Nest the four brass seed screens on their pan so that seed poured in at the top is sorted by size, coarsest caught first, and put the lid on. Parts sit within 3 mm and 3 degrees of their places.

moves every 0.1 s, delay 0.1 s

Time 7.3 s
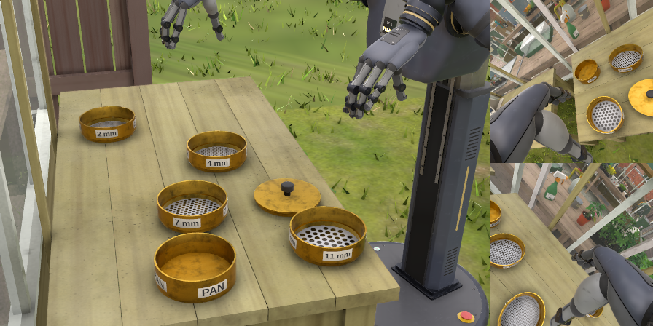C527 R474596583500600500414500449096t515488623i521606624m504606625r487607622l472604602e491581670 L558602511500600500586500551096t515512623i521394624m504394625r488393622l472396602e644596499

hold
B505500494
B517500479
R498501500 B532499460
R493504500 L493502499 B542498447
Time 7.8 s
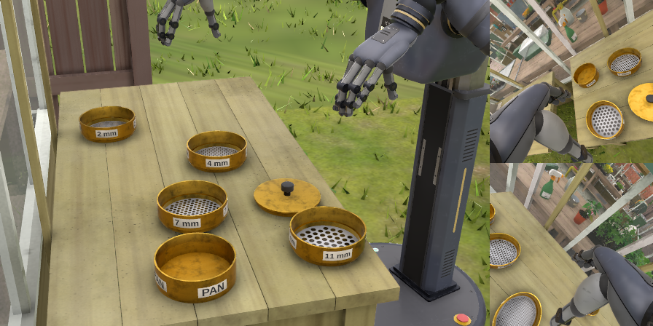C527 R466595588499600500411499454096t515488623i521606624m504606625r487607622l472604602e487581674 L546601511499600500589501546096t515512623i521394624m504394625r487393622l472396602e629596494

L492502500 B546498444
R497502502 B541498450
B530499463
B515499482
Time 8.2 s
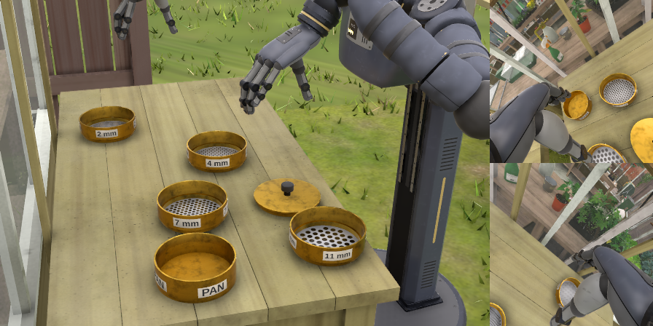C527 R442597604501600500405501468096t515488623i521606624m504606625r487607622l472604602e479581685 L509602516501600500595499532096t515512623i521394624m504394625r488393622l472396602e591596486

R507496499
L506499499
hold
hold
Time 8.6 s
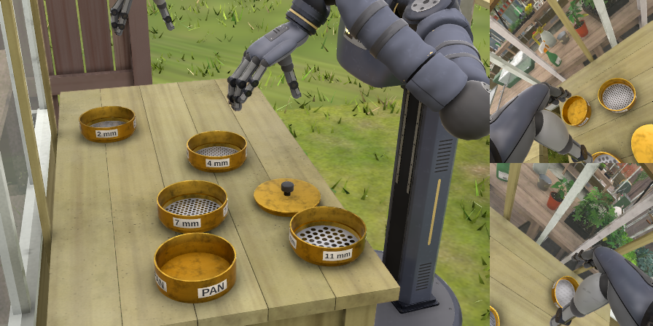C527 R443596604500600500405500469096t515488623i521606624m504606625r487607622l472604602e478581685 L510602515500600500595500532096t515512623i521394624m504394625r487393622l472396602e591596486

hold
hold
hold
L493500511500503501500t500498501i500502501m500502500r500503500l500502501 B500500500
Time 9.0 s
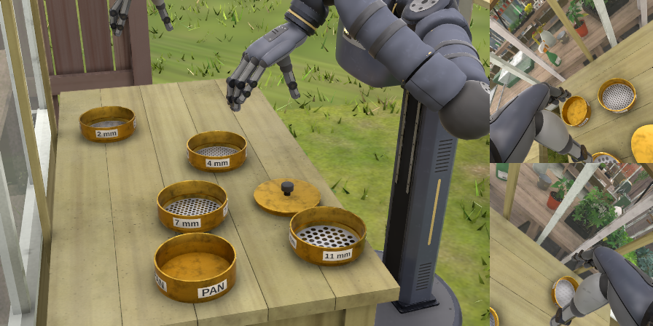C527 R442596604500600500405500469096t515488623i521606624m504606625r487607622l472604602e478581685 L509602516500600500595500531096t515512623i521394624m504394625r487393622l472396602e590596486

L483502524499506503500t500490501i500510501m500511500r500511500l500508504
L474508534499508504500t500489501i500511501m500512500r500512500l500508504
L470513540499510504500t500487500i500512500m500512500r500512500
L469516542499511505500t500488500i500511500m500512500r500512500l501506503
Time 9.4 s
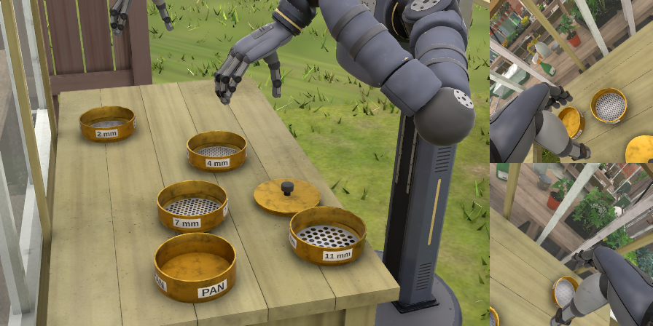C527 R442596605500600500405500469096t515488623i521606624m504606625r487607622l472604602e478581685 L499605529495600499598505520079t515500624i521407625m504406625r488406622l472404606e577601489

L470517542499510505500t500487500i500512500m500512500r500512500l501513503
L470518541500510505500t500486500i500512500m500512500r500512500l500518502
L470519541500510505500t500488500i500511500m500512500r500512500l500514501
L470520541500511505500t500490500i500512500m500512500r500512500l500511500
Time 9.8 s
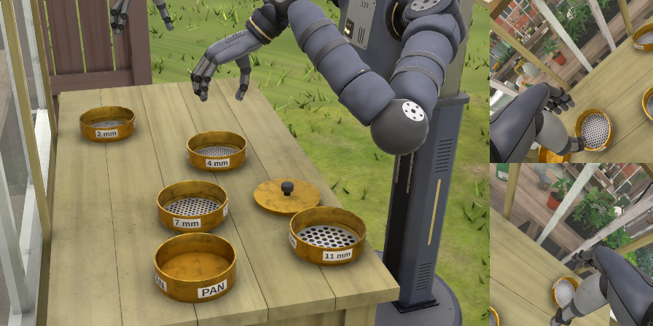C527 R442596604500600500405500469096t515488623i521606624m504606625r487607622l472604602e478581685 L485613547488599500599512505047t515484624i521422626m504422625r488422622l472422609e562609496

L470519541500511505500t500492500i500505500m500505500r500505500l500505500
L470519541500510505500t500498500i500505500m500505500r500504500l500504500
L470519541501510506500t500497500r500502500
L470519541501510506500t500498499i500504499
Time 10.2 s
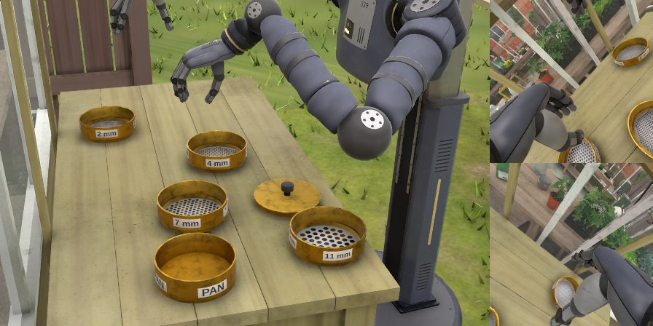C527 R442596604500600500405500469096t515488623i521606624m504606625r487607622l472604602e478581685 L472621565481598502597519489033t515478624i521430626m504430625r488429622l472428609e550616506

L470519540501510505500t500498500i500501500e480511523
L469519540501511505500
L469519540501511505500
L470520540502510505500
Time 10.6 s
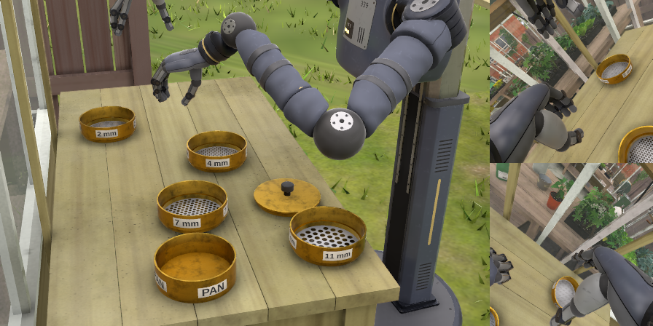C527 R442596604500600500405500469096t515488623i521606624m504606625r487607622l472604602e478581685 L458630584475597507593526473030t515476624i521431626m504431625r488430622l473428609e541621517

L470519540502510505500
L469519540502510505500
L469519540503510505500
L469520539503510505500
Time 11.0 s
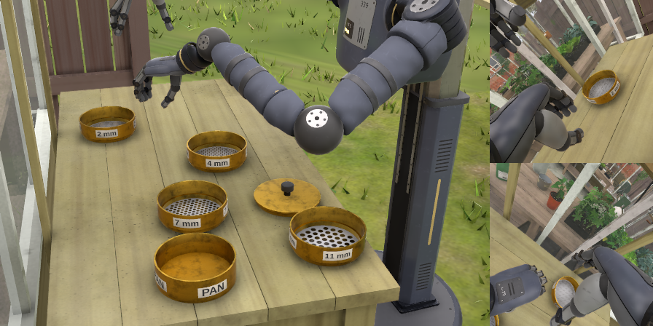C527 R442596605500600500405500469096t515488623i521606624m504606625r487607622l472604602e478581685 L444638602470594514586533460030t515476624i521431626m504431625r488430622l473428609e534624531

L469520539503510505500
L469521538503510505500
L471523536503510504500e484494533
L476522529502508504500e486493529
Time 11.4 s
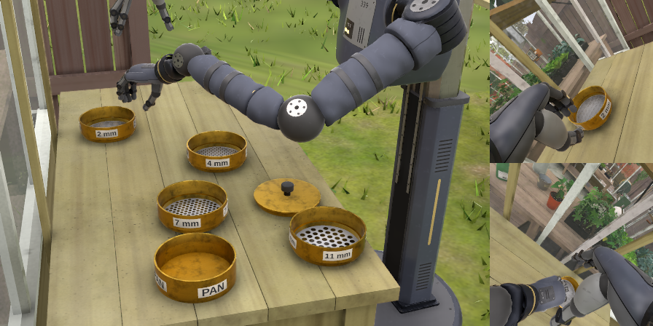C527 R442596605500600500405500469096t515488623i521606624m504606625r487607622l472604602e478581685 L431648620467592522576539449030t515476624i521431626m504431625r488430622l473428609e526623546

L482518521502505503500e489491522
L490511510e494494511
L496503501501500501500
hold
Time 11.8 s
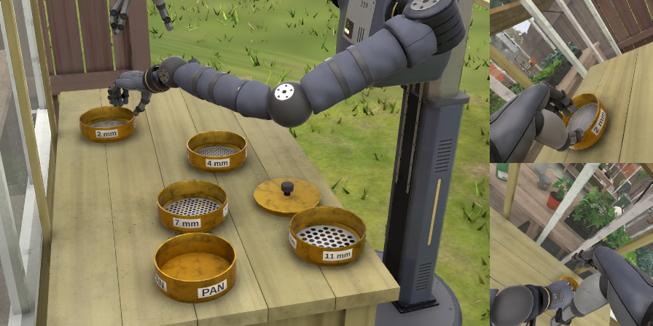C527 R442596605500600500405500469096t515488623i521606624m504606625r487607622l472604602e478581685 L426653626466591525572542446030t515476624i521431626m504431625r488430622l473428609e523621552

L500499499
hold
hold
L500512500t500495500i500506500m500505500r500505500l500505500e499499501
L500523500e499498501
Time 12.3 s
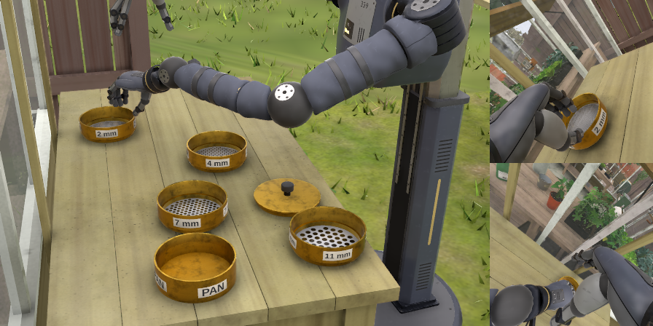C527 R442596605500600500405500469096t515488623i521606624m504606625r487607622l472604602e478581685 L426653626466590526572543446030t515475624i521431626m504431625r488430622l472428609e523621552

L500528500t500495500i500506500m500505500r500505500l500505500e498497501
L500528500t500496500i500506500m500505500r500505500l500505500e496495502
L499521500t500496500i500506500m500505500r500505500l500506500e497496503
L499512500t500496500i500506500m500505500r500505500l500506500e498497503
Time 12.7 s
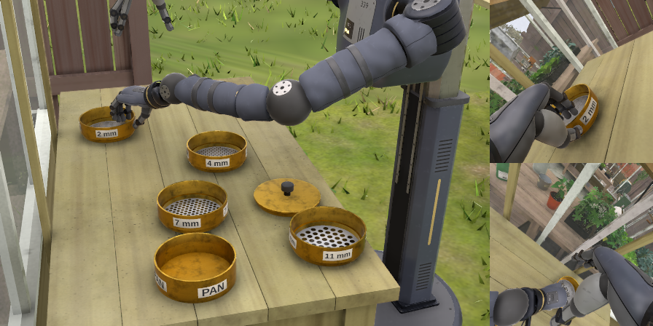C527 R442596605500600500405500469096t515488623i521606624m504606625r487607622l472604602e478581685 L426665626466590525573543446016t515469624i521439626m504438626r488437622l472435609e522619553

L501506500t500496500i500507500m500505500r500505500l500506500e499499502
L501503500t499496500i500507500m500505500r500505500e500500501
Lt499495500i500502499m500506500r500505500l500500499e500501501
Lt500500499m500506500r500505500
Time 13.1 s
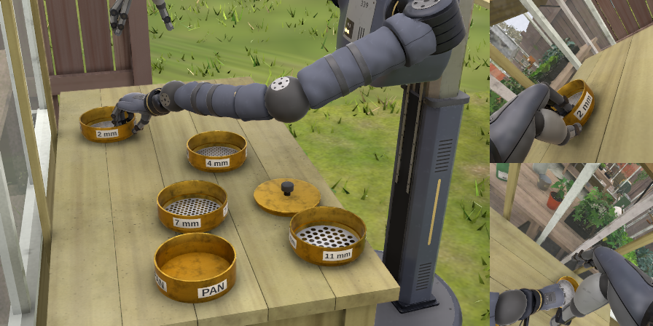C527 R442596605500600500405500469096t515488623i521606624m504606625r487607622l472604602e478581685 L426667626466590526572543446008t515466625i521443627m504444626r488443622l472441610e522619553

Lt500495498i500508497m500501499r500509500l500501500
Lt501489497i499511498m500500499l500501500
Lt501483495i499513497m500501498
Lt501481493i499514495r501503498l500502499
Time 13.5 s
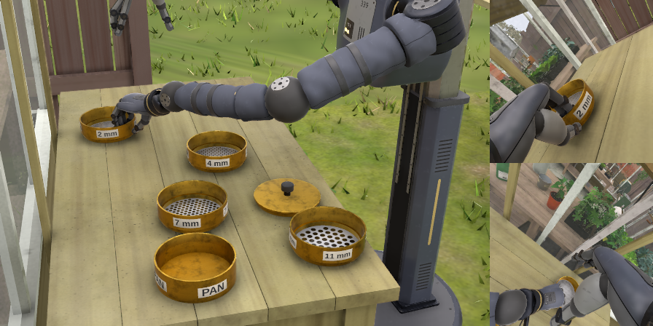C527 R442596605500600500405500469096t515488623i521606624m504606625r487607622l472604602e478581685 L426667626466590525573543446005t516465625i521444627m504447625r487451623l472440609e522619553

L500501499t501481493i499515494r501504498l500501500
L500499500i499511495
L500495500
L500488500t501485495i499509497
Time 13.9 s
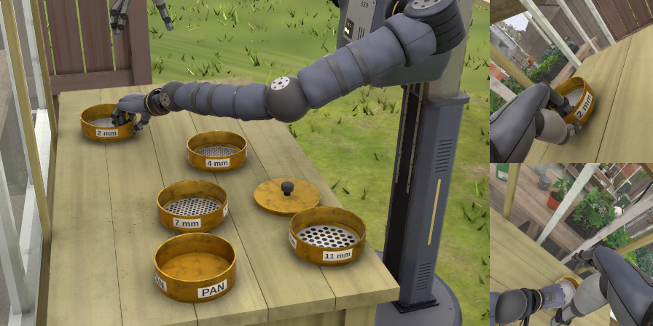C527 R442596605500600500405500469096t515488623i521606624m504606625r487607622l472604602e478581685 L426667626466591525573542446001t516464624i521447626m504449624r487450623l472440609e522619553

L501480497t500487495i499508497m500499500l501502500e498491489
L509477484500498500500t500484495i499510497
L517478469500494500500t500482494i499511496m500501500
L521481458501492501500l500502499
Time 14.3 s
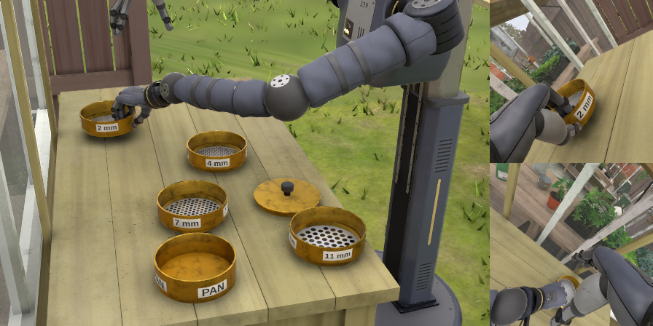C527 R442596605500600500405500469096t515488623i521606624m504606625r487607622l472604602e478581685 L428660621467591524575541447003t516466625i522446626m504448623r487451622l473441610e524618543

L522485454501491501500m500501500
L523489454500491500500
L524490455500491500500
L524490455500491500500
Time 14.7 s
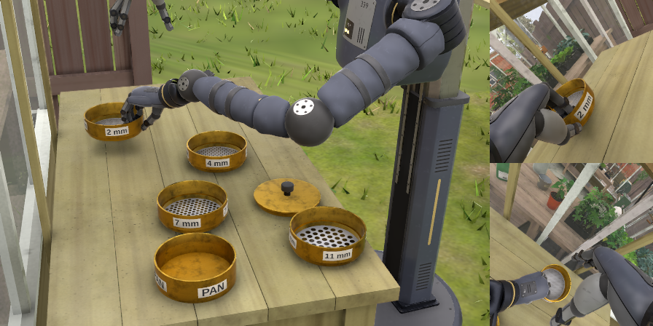C527 R442596604500600500405500469096t515488623i521606624m504606625r487607622l472604602e478581685 L438655601464591519581541458002t516466625i522447626m504449623r488451622l473442609e536623525

L524491454500492500500e529501466
L523491454500492500500e530498467
L523491454500491500500e530497470
L524491454500491500500
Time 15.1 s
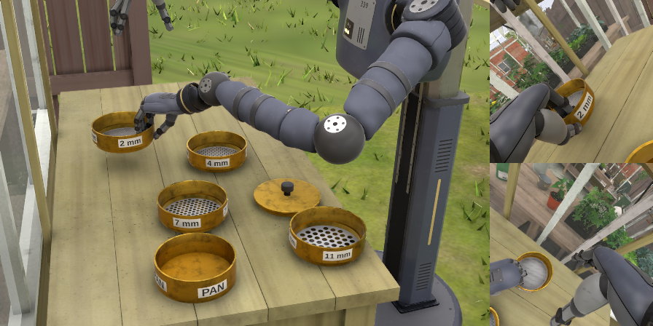C527 R442596604500600500405500469096t515488623i521606624m504606625r487607622l472604602e478581685 L448651581462592514586540469002t516465625i522447626m504449623r488451622l473442609e549623511

L524491454500491500500
L523491454500491500500
L523493454500491499500
L523495454500491499500
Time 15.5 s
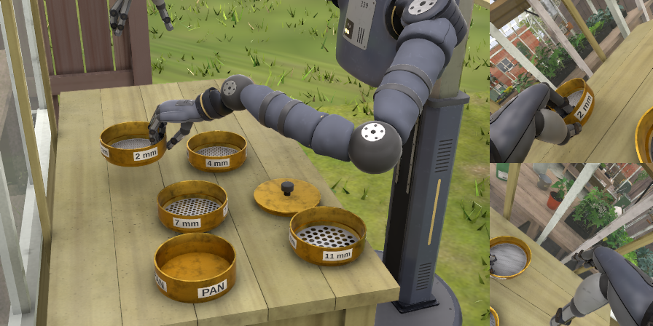C527 R442596604500600500405500469096t515488623i521606624m504606625r487607622l472604602e478581685 L458648560462592509590539482002t516465625i522447626m504449623r488452622l473442609e564620500

L524496454500491500500e536487479
L524497454500491500500i499509497r501504498e537485481
L523497454500492500500e536485484
L523498455500492500500e536484486
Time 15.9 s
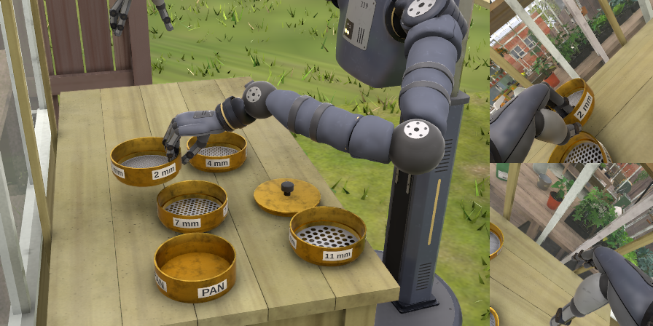C527 R442596604500600500405500469096t515488623i521606624m504606625r487607622l472604602e478581685 L468647540462593504592538494003t516465625i522446626m504449623r488452622l473442609e579614492

L523498455500491500500e535482488
L523498454500491500500e534479490
L523497454499491500500
L524498454499491500500
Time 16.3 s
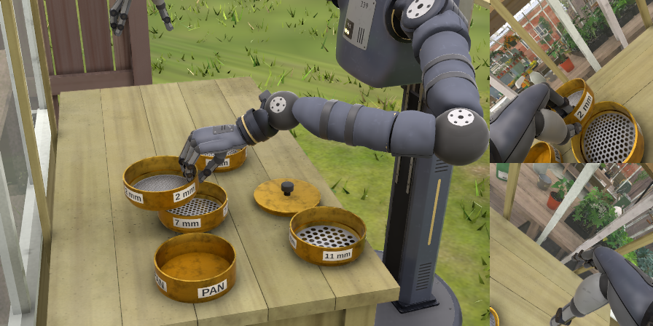C527 R442596604500600500405500469096t515488623i521606624m504606625r487607622l472604602e478581685 L478647519463593500593537507003t516465625i522446626m504449623r488452622l473442609e594605488

L524498454500491500500
L523500454500491501500
L522502456499491501500
L519505462499492500500
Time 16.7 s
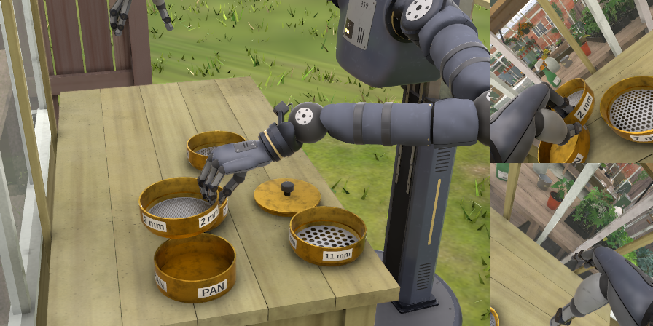C527 R442596604500600500405500469096t515488623i521606624m504606625r487607622l472604602e478581685 L489647499464593495591537519003t516465625i522446626m504449623r488452622l473442609e607596486

L514506472500494500500
L508504485t500481493
hold
hold
